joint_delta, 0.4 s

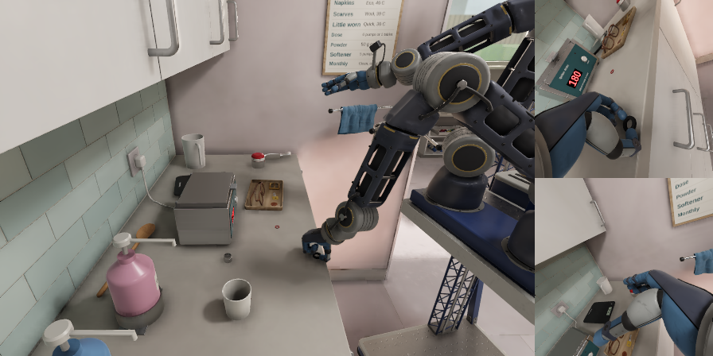R joints 39 -22 5 143 44 -15 44, 525 -363 415, 93 -10 -36, -14 -99 -8, 81, tips 13 -10 103, 18 89 104, 3 90 105, -11 90 102. L joints -23 47 -3 116 -54 -26 25, 639 -108 -1, 0 0 -100, -58 82 0, 12, tips 14 -20 91, 15 -52 92, 5 -37 55, -8 -35 49. Torso joints 626. Camera 912 493 562, -20 -88 -44, -98 22 0

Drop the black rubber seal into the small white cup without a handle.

R500499500500500501500500 L509480511506481514516499t499499499i500503499m500499501r500500501
